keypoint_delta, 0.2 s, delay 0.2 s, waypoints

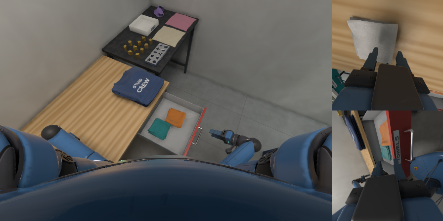R 305 812 249, -70 55 46, 49 83 -26, 34. L -542 796 150, -7 99 -12, 50 14 85, 54. Base. Head 0 63. Camera 1672, 0 89 46, 100 0 0

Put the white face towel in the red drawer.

R500500500500500500501500500 L501504499498500499499500498 B500500499 E501500
